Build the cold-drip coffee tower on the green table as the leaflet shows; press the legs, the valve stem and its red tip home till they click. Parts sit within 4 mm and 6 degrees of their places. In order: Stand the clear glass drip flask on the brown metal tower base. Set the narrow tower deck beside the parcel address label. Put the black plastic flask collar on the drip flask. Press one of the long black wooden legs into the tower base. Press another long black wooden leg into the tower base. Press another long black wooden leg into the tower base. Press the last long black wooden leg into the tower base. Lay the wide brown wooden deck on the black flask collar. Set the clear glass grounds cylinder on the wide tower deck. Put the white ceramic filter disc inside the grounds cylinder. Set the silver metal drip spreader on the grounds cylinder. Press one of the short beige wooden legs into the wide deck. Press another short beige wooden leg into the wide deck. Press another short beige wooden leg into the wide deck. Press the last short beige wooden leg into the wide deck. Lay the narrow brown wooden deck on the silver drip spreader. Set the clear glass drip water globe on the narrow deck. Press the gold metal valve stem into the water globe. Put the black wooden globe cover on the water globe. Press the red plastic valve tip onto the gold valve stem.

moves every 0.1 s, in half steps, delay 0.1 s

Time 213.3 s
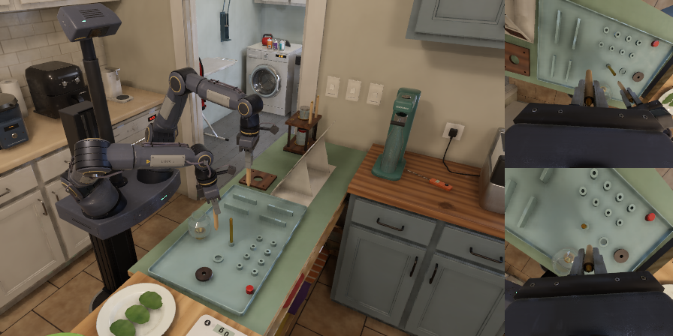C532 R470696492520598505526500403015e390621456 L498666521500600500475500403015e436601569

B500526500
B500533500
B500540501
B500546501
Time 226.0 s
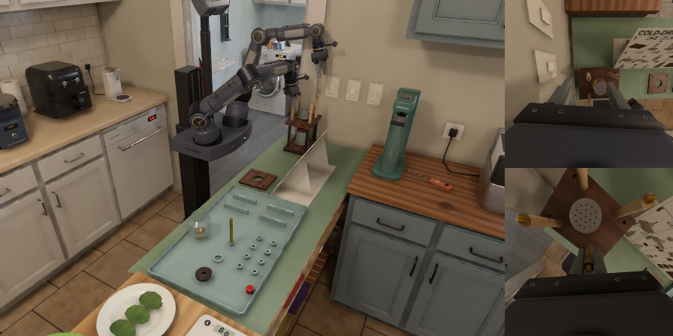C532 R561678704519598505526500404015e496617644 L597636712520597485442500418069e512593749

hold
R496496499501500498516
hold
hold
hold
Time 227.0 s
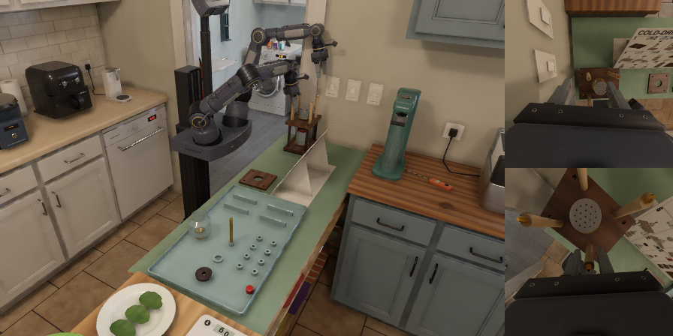C532 R561677704519598505526500404031e496617643 L596636712520597485442500419069e512593749

R497438497
R496428499
R494418492
R487422480
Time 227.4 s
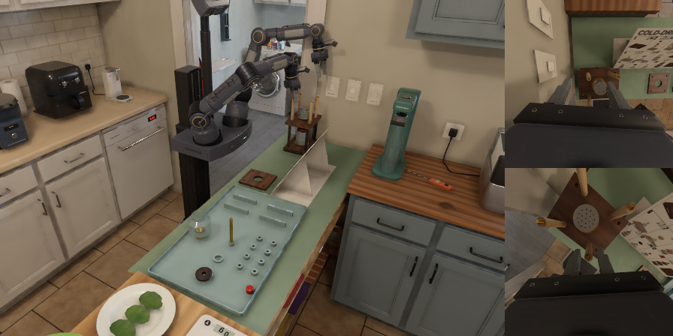C532 R561666704520598505526500404031e494614645 L596636712520597485442500419069e512593749

R474456443e471484463
R462494411e456484426 L493500494
R456516388e442484407 L482510481
R455518390e436484416 L468520464501498502500
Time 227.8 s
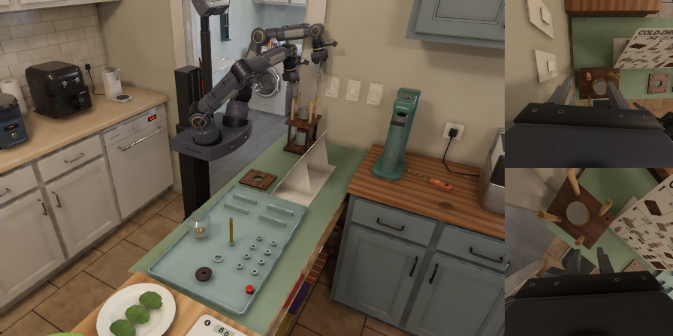C532 R557657693520598505526500404031e488610638 L596636712520597485442499418069e512593749

R454520390e432488423 L450536447
R454520390e427490432 L437548429503496503500
R453518392e425492440 L429554420503498503500
R455518392e424494450 L427556420503498505500
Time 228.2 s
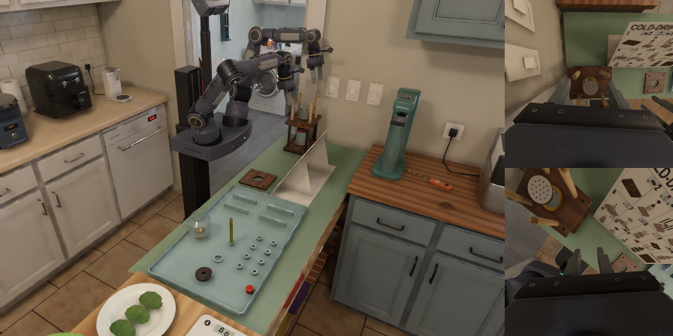C532 R549660674520598505526500404031e473607621 L590641704519597486443499418069e509591749

R457518393e424496458 L430558423503498505500
R455520390e423496464 L431560421503496505500
R455518392e427496472 L432558423503496505500
R455520392e429496478 L430560423503498505500
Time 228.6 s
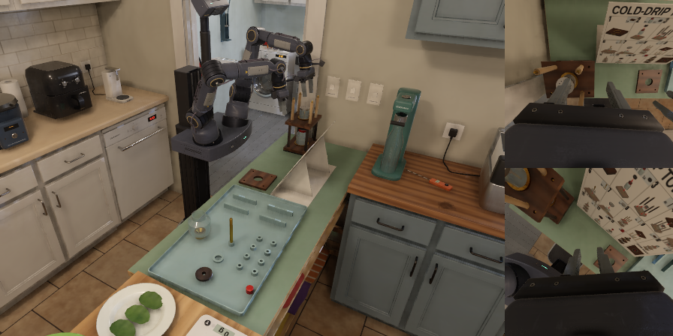C532 R540664651520598505526500404031e457606612 L576653688516598489445500417069e506591744

R456520395e434498484 L431562425503498505500
R455520392e439500489 L431564425501498504500
R457518393e446502491 L435564426501496504500
R455518392e452502493 L435564428503496505500
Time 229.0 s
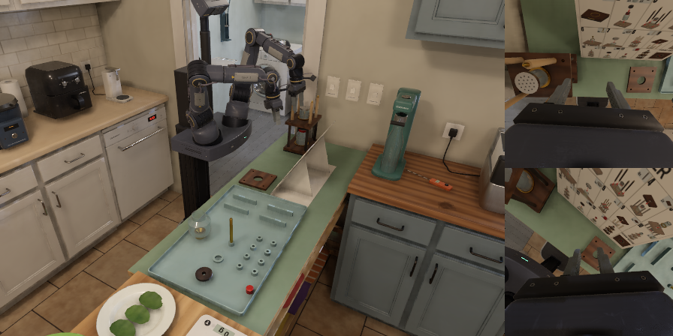C532 R531669626520598506527500404031e442605608 L560668669513599492447500415069e505592734

R457518393e459504491 L435564428503498505500
R457518393e463508490 L433566426501498504500
R457520393e470512488 L435568428501498504500
R456520395e476516483 L437568429501498504500
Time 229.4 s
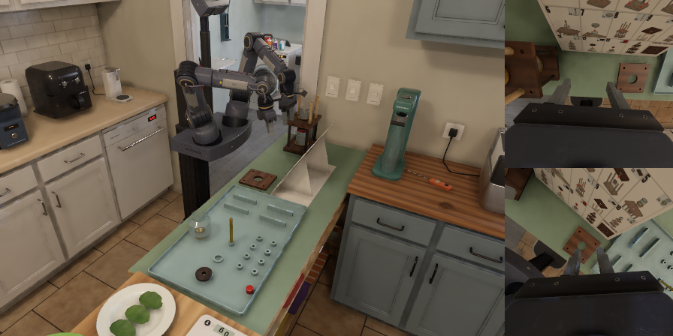C532 R522673603520598505526500404031e433606607 L547682654510599494449500414069e503595720

R456520395e479520478 L437568429501498504500
R456518397 L439568429501496504500
R455518392 L435572428501498504500
R456518395 L438570431501498504500
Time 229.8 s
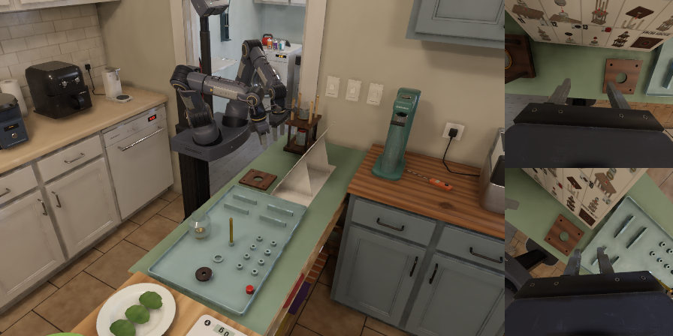C532 R513678581520598506527500404031e428610603 L534696638507600496451500413069e500601704

R458520395 L438570433501498504500
R458520395e496542462 L440572432501496504500
R456520395e499548458 L438574431501498504500
R458518397 L438574431501498504500
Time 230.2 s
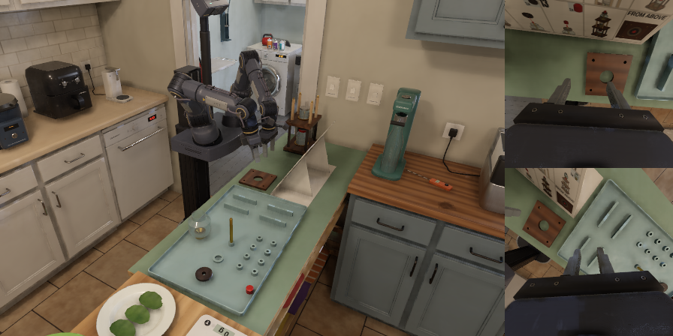C532 R505682559520598506527500404031e427617596 L522711624504600498452500412069e497612689

R465514416 L439574434501498504500
R475508439 L443572435501498504500
R487504472 L454558448501498502500
L464542463499498502500
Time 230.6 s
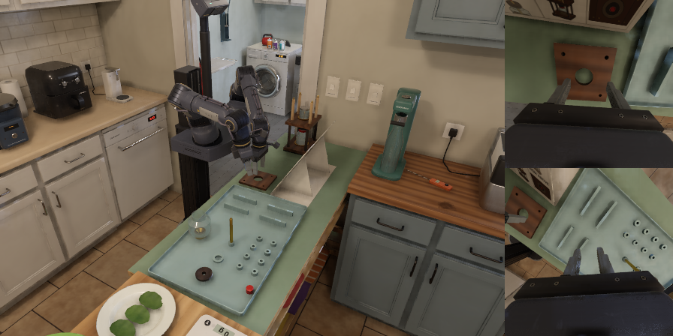C532 R498685542520598506526500404031e428625590 L511725611502600500453501411069e493628676

L480522482
R499496504
hold
hold
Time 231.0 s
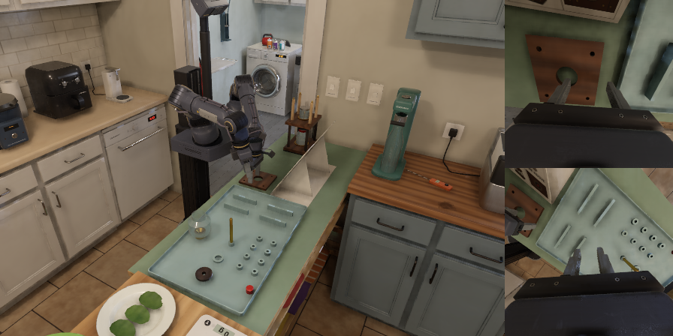C532 R497686539520598505526500404031e428625590 L505733604500600500455500411069e491636671

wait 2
R501498504 L501498504
R502496507 L503498505
hold
L501498504
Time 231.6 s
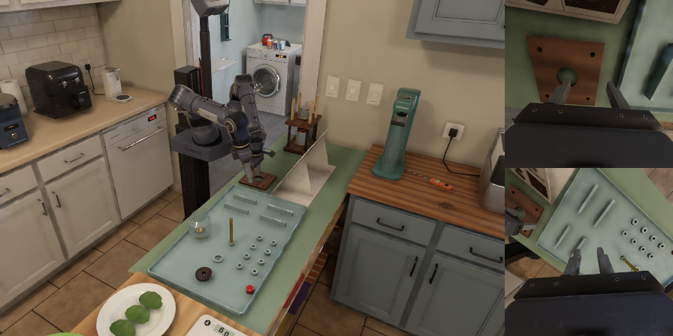C532 R498685540520598505526500404031e428625590 L505733604500600500454500411069e491635672

hold
hold
L498518506
L498536506
L500546506502500501500
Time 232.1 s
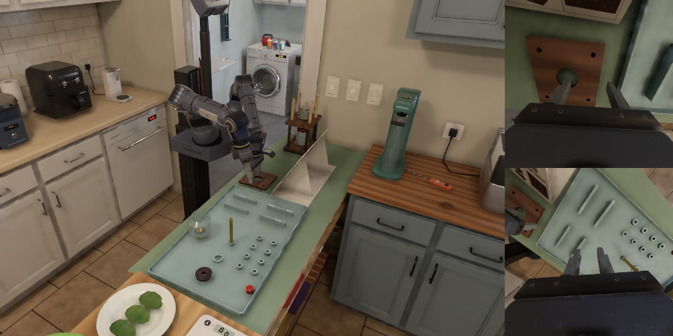C532 R498685540520598505526500404031e428625590 L505734604500600500454500411069e491635672

L501536504
L499520504
hold
hold
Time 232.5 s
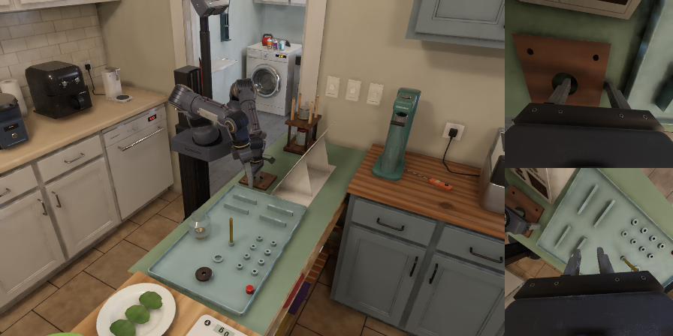C532 R498685540520598505526500404031e428625590 L505742605500600501454501411069e492640670

L499498502499500502460
L499498502500500500460
L499498502500500500460
L499498504498500499460
L499498504498500499460
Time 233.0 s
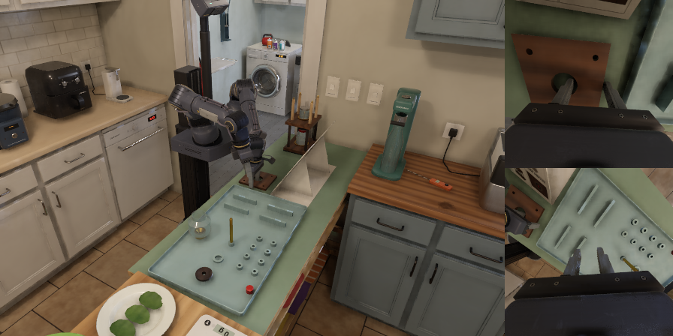C532 R498685540520598505526500404031e428625590 L505742605500600501454501411051e492640669

L499498504500500500490
L499498502500500500490
L499498502500500500490
hold
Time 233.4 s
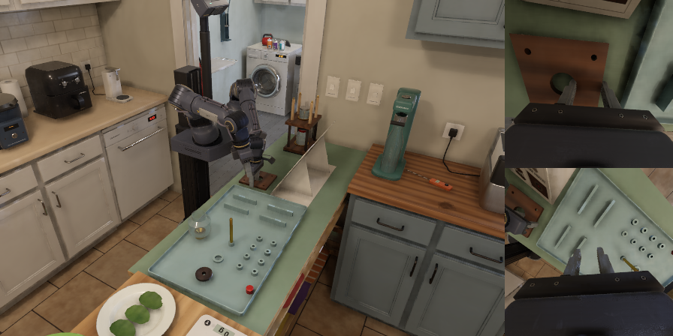C532 R498685540520598505526500404031e428625590 L505742605500600501454501411045e492640670

L499498502
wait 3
L499476504
L502450507
L512420518
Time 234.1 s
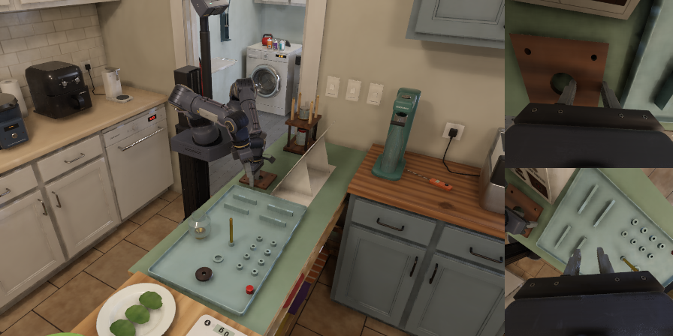C532 R498685539520598505526500404031e428625590 L505739605500600500454500411045e492639670

L523404535
L532398548
L537400556500500500500
L538406558
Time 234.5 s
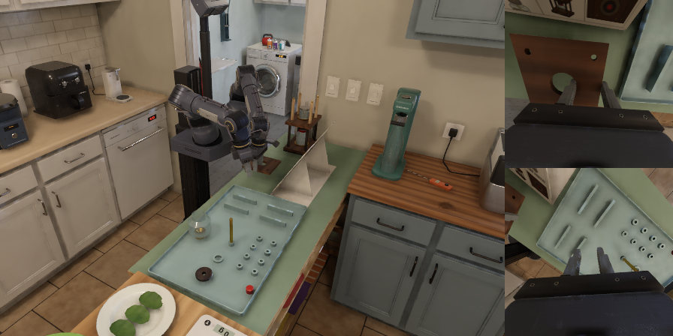C532 R498685540520598505526500404031e428625590 L510720612500600500454500411045e494625678

L541408561
L543406564
L544408566
L544410566
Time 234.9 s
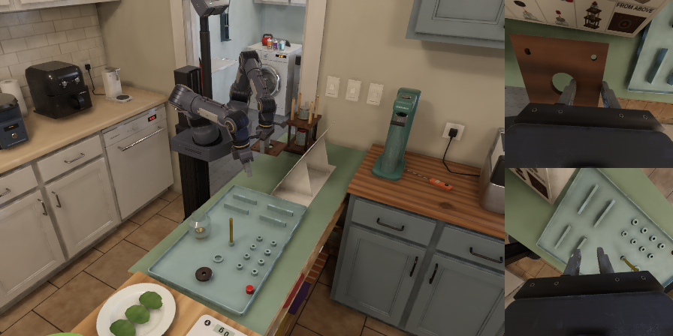C532 R498685540520598505526500404031e428625590 L519701624500600500454500411045e497611691

L546414567
L547416569e510462563
L549420571502502501500e508466562
L552420574
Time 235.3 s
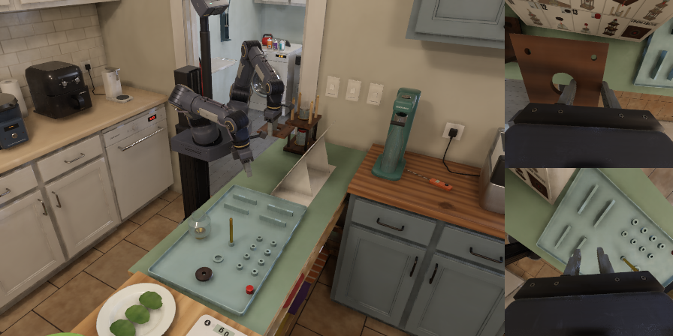C532 R498685540520598505526500404031e428625590 L527687635500600500454500411045e500601705

L554426577
L557430580
L556434582
L558440584501500498500
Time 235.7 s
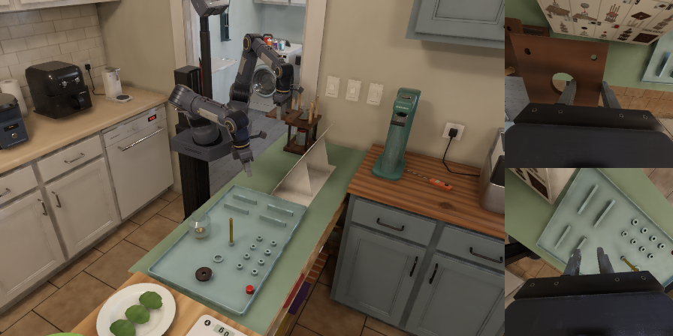C532 R498685540520598505526500404031e428625590 L539670652499600500453500411045e502595719

L559446587
L564454592
L563462594
L565470595
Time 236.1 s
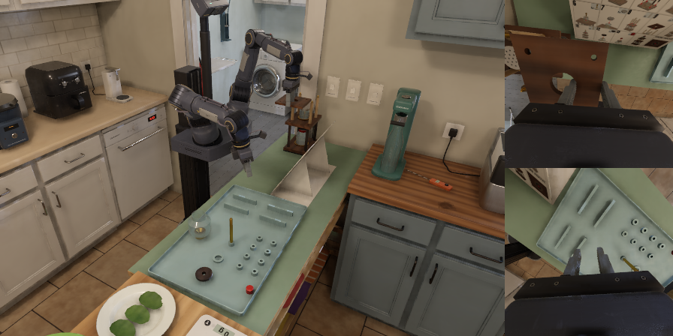C532 R498685540520598505526500404031e428625590 L550660667500600500453500411045e505592732

L567480595
L567490597500502500500
L564498592
L552504576
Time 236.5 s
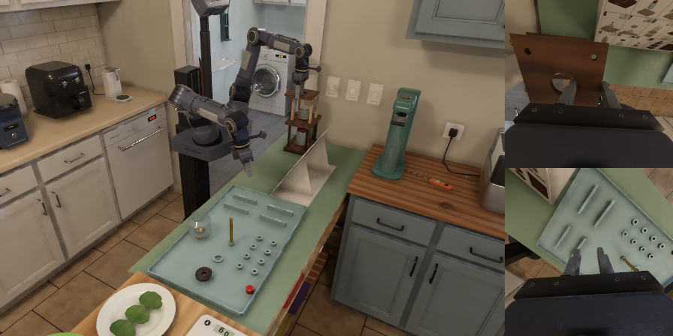C532 R498685540520598505526500404031e428625590 L564656687499600500453500412045e508591742

L538506558
L519504530
L505500512
hold
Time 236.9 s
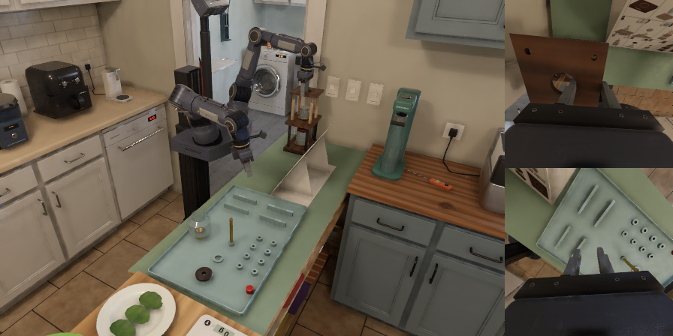C532 R498685540520598505526500404031e428625590 L572657699499600500453499412045e510592746

hold
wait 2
L499500504
hold
hold
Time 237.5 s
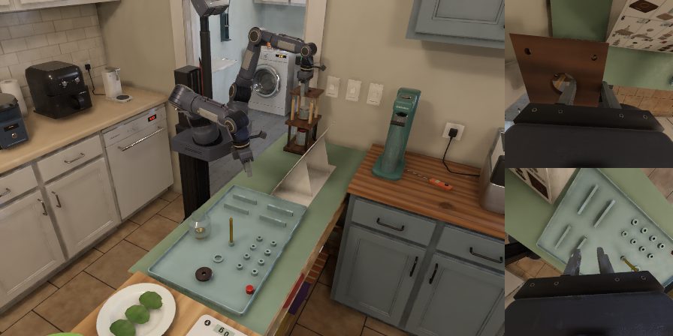C532 R498685540520598505526500404031e428625590 L572658699500600500453500412045e510592746

hold
L494510498502500499500
L493522496
L492528498
L498524501
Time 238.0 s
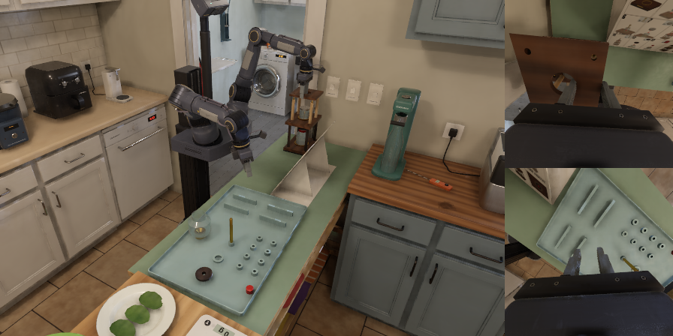C532 R498685540520598505526500404031e428625590 L571661698500600501453501412045e510592745

L499520504
L499518504
hold
hold
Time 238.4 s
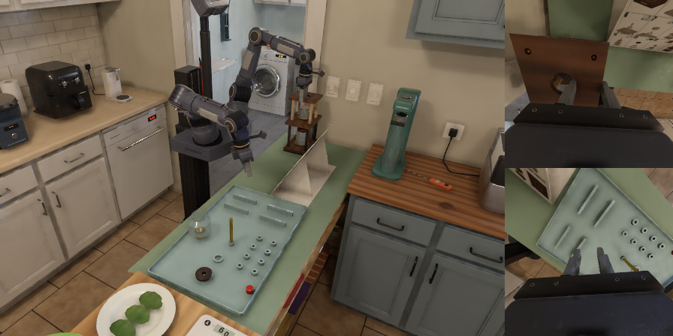C532 R498685540520598505526500404031e428625590 L571665698500600501453501412045e510592745

L499502504
hold
L499498504
hold
hold
hold
L499500502500500500518
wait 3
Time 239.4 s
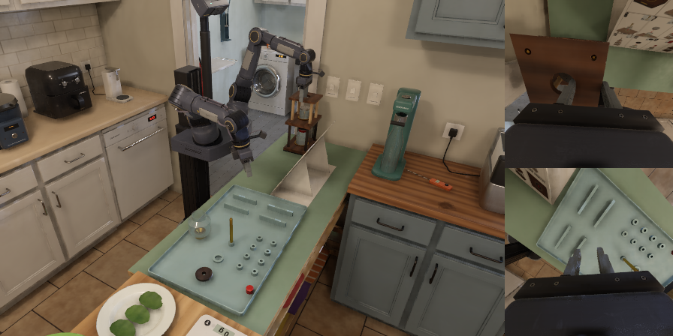C532 R498685540520598505526500404031e428625590 L571665698500600501453501412048e510592745

L499496504
L499482504
L498462501
L484454481499504498500
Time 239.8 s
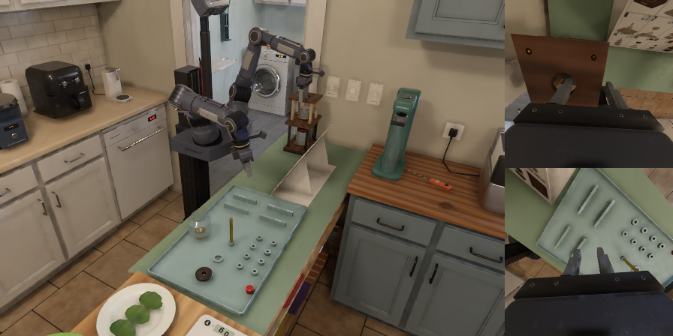C532 R498685540520598505526500404031e428625590 L571664698500600501453501412063e510592745

L467458456497512495512
L451482430495520495500
L440508415495524495500
L436526408496526493500
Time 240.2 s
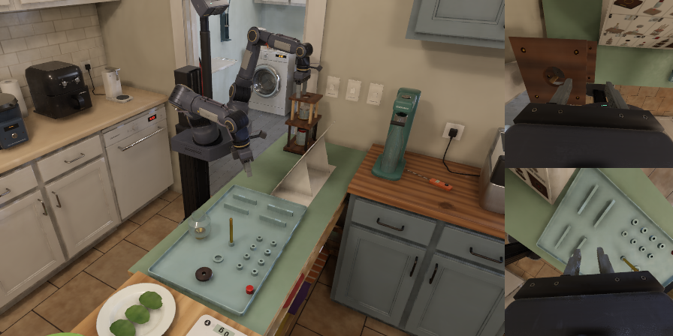C532 R498685540520598505526500404031e428625590 L567657692502600500448501415063e508591745

L436530410494524492500
L434532407491526493500
L436534408491526493500
L436534408493526494500
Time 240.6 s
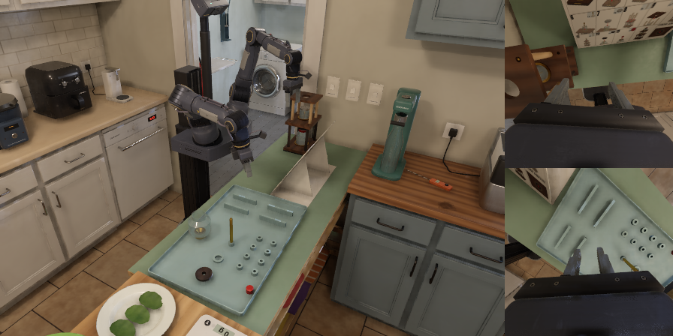C532 R498685540520598505526500404031e428625590 L553663670507600495432501427075e506591738

L437534412493524496500
L436538410491524495500
L437538412491524495500e485512442
L438540410491526495500e485514436
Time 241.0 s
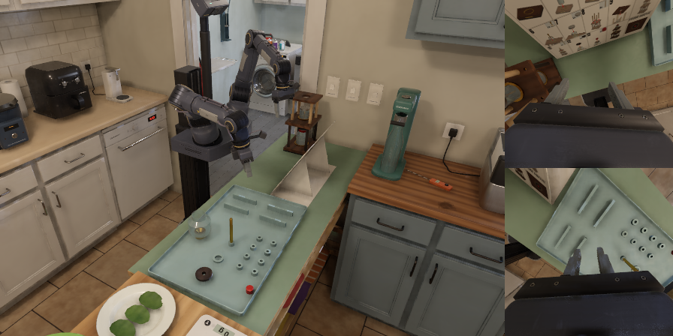C532 R498685540520598505526500404031e428625590 L540670651509599489420501440075e505593728

L436540408491526495500
L438542410491524495500
L437544412491524495500
L437546412490526497500
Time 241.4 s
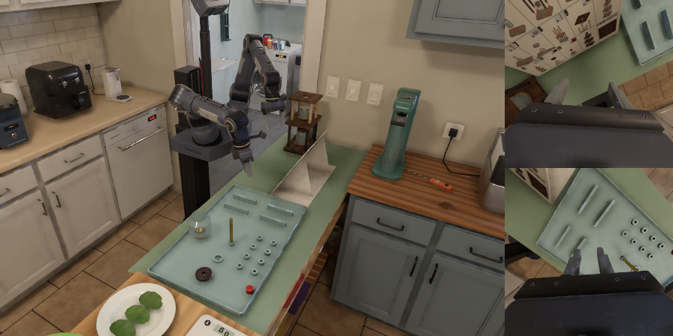C532 R498685540520598505526500404031e428625590 L528679632510598482411501455075e502596715

L439544413490524497500
L439548413490524497500
L440548415490524497500
L438550415490524499500
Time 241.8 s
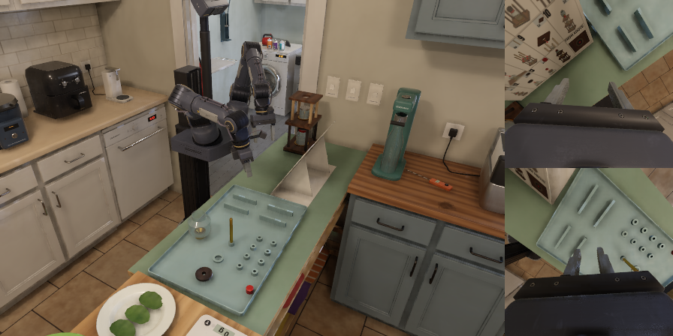C532 R498685540520598505526500404031e428625590 L515689613508596475404501471075e499603701

L438550415490524499500
L438550415490524499500
L440552417490522499500
L452544433490518499500
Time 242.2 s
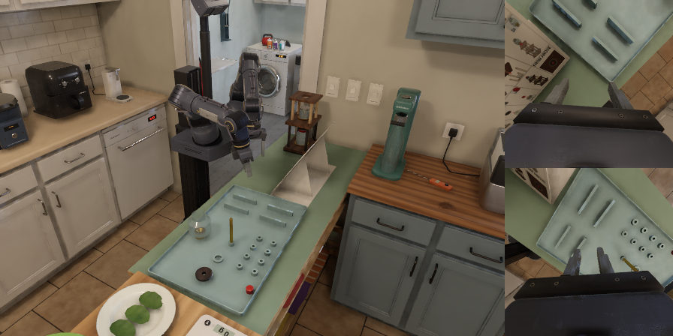C532 R498685540520598505526500404031e428625590 L504698597505595469401500486075e497614687

L462534448492516500500
L481516472
hold
hold
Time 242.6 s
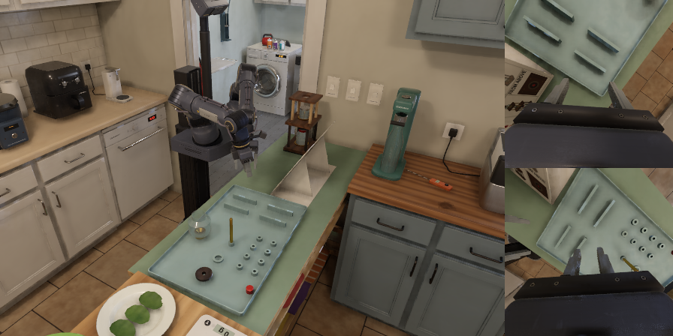C532 R498685540520598505526500404031e428625590 L494707583500593464400500498075e495624679

hold
L499498502
hold
B500499500
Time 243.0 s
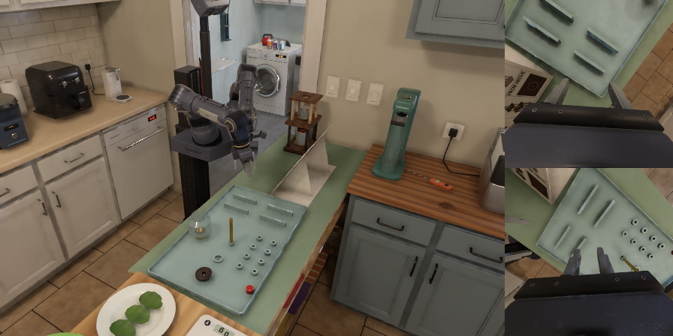C532 R498685540520598505526500404031e428625590 L494707583500593463400500498075e495624679

B500493500
B500483500
B500471500
B500462500
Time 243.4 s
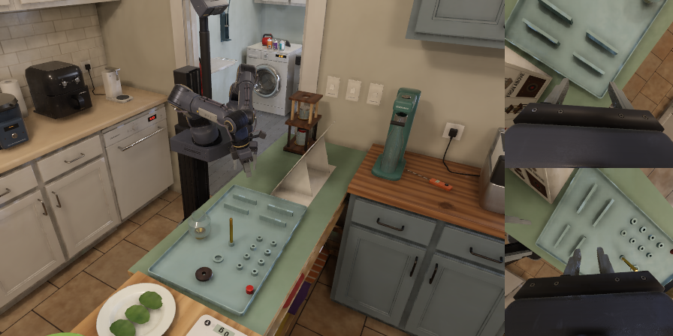C532 R497685539520598505526500404031e427625587 L494707582500593463400500498075e493624676

B500453500
B500446500
B501439499
B501436499
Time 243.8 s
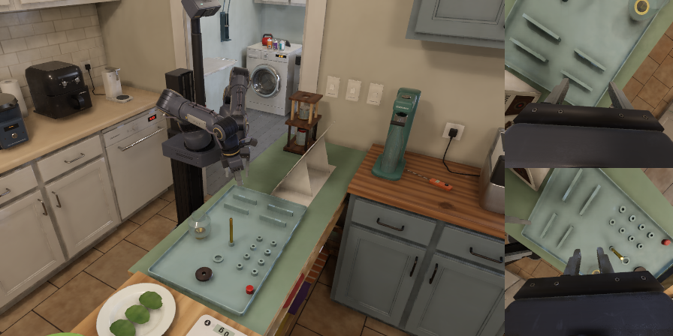C532 R487685521520598505526500404031e418625571 L484707565500593463400500498075e484624660

B500432499
B500431500
B500432500
B500434500
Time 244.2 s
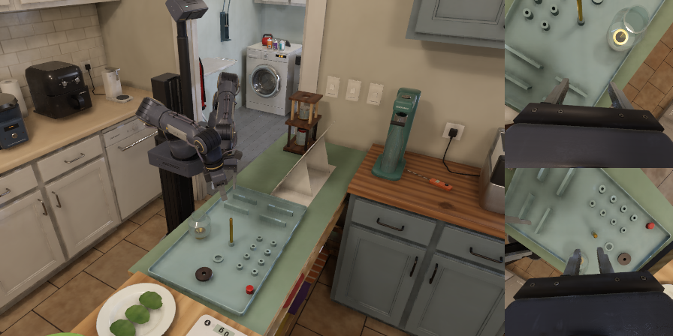C532 R474686497520598505526500403031e405625548 L470708541500593463400500498075e471624636

B500438500
B500445500
B500453499
L502496507 B500460499
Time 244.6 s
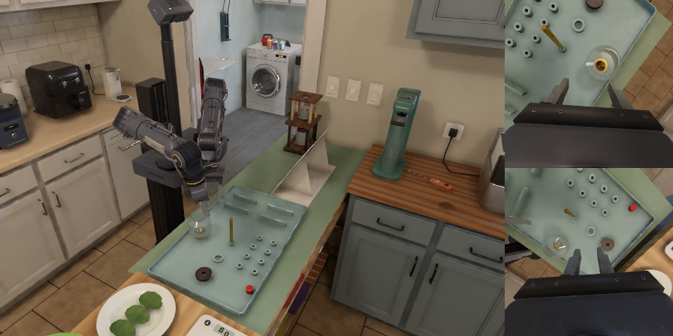C532 R463686477520598505526500403031e392625526 L459708521501593463400500498075e459624615

B501471500
B500481500
hold
hold
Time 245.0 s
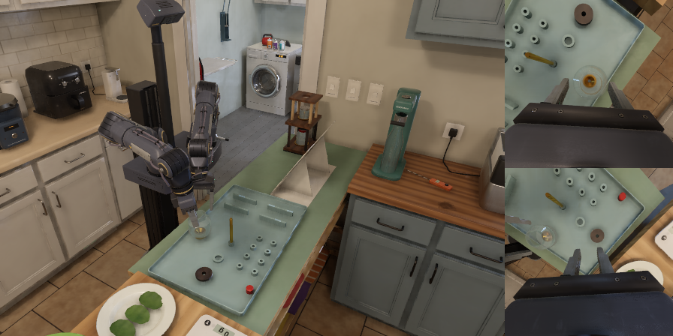C532 R455686464520598505526500403031e386625515 L452708507500593463400500499075e452624603

hold
hold
hold
hold
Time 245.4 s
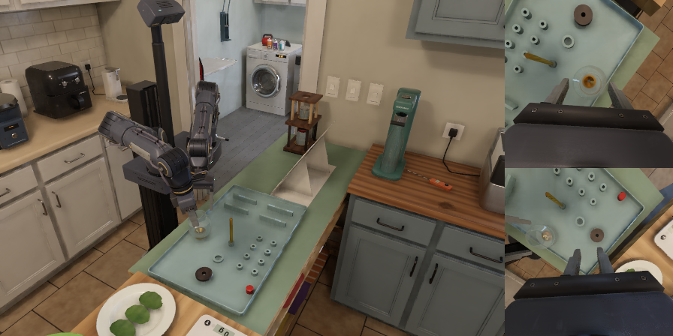C532 R455685464520598505526500403031e385625514 L452707508500593463400500499075e452624603

hold
hold
L497518503
L493536504500502500500
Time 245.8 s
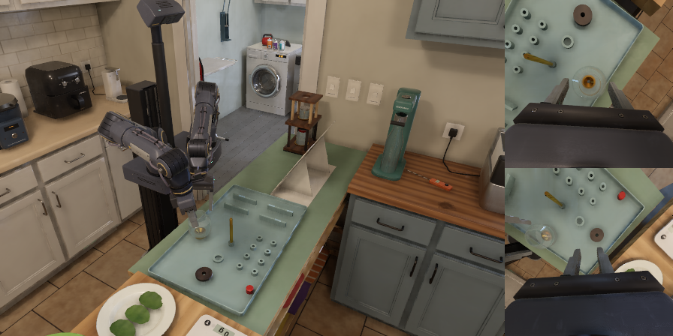C532 R455685464520598505526500403031e385625514 L451707507500593463400500499075e452624603

L493544504
L497534503
L499522504
hold
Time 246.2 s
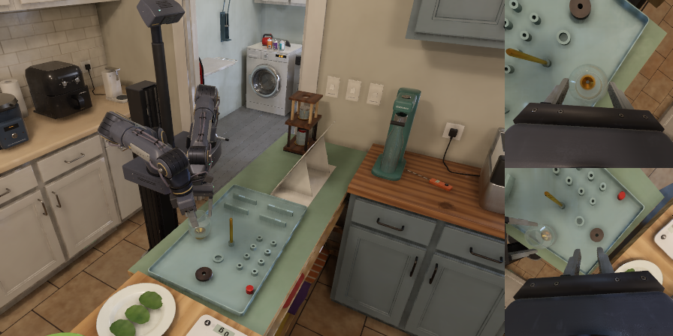C532 R455685464520598505526500403031e385625514 L450716508500593463400500499075e452627601

hold
L499498502498500499473
hold
hold
hold
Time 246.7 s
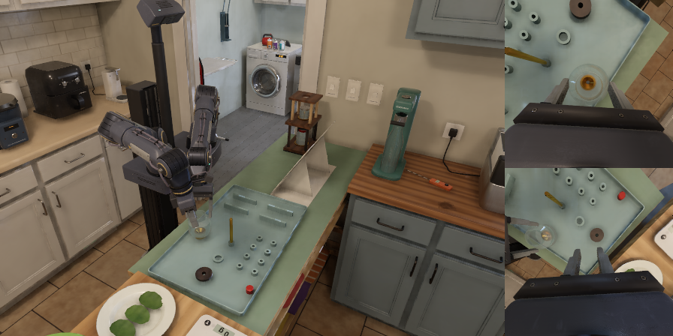C532 R455685464520598505526500403031e385625514 L451716507500593463400500499075e452627601

hold
hold
hold
hold
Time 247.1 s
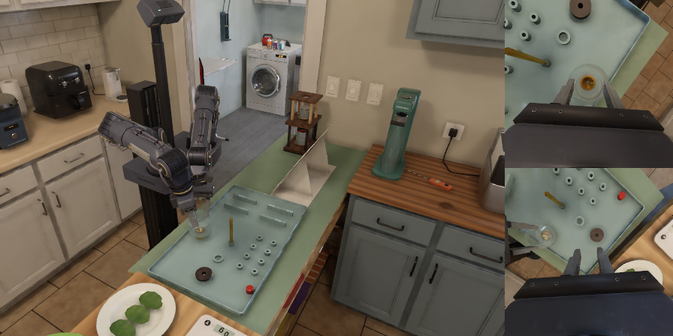C532 R455685464520598505526500403031e385625514 L451716507500593463400500499055e452627601

L499498504500500500491
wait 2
L499474504
L502450509500498500500
L519428530498492499500
L539428563500484500500
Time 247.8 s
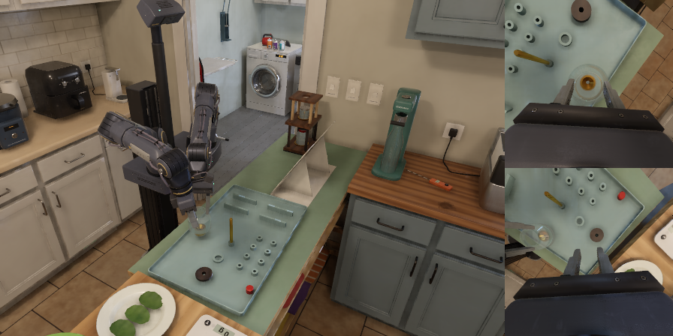C532 R455685464520598505526500403031e385625514 L451710508501593463400500498055e452625602

L554434583500478500500
L561442594500476500500
L562450598500476500500
L564448599500474500500
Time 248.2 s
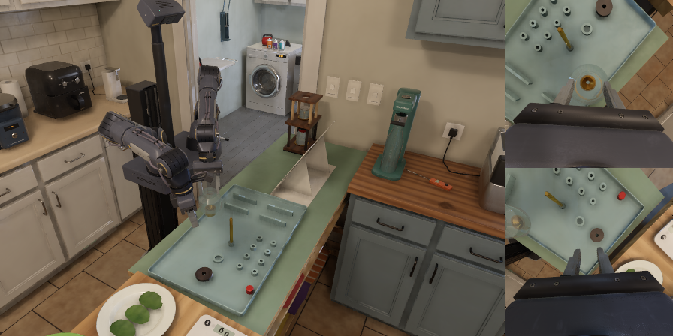C532 R455685464520598505526500403031e385625514 L462698525506593463401500484055e454610615

L560450597500474500500
L562450598500474500500
L560454597500474500500
L562452598500474500500
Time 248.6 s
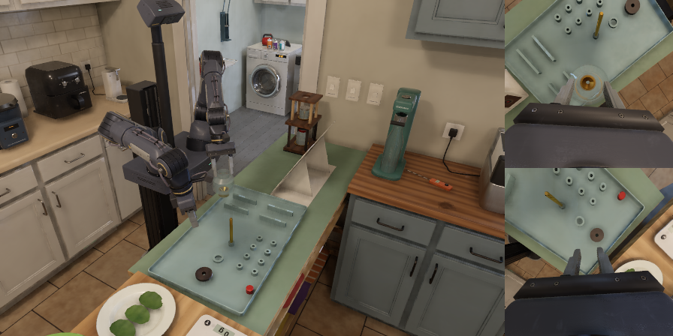C532 R455685464520598505526500403031e385625514 L473690542512593464405500468055e456599632

L562452598501474498500
L562454598501474498500
L562454600502474501500
L564454600500474500500
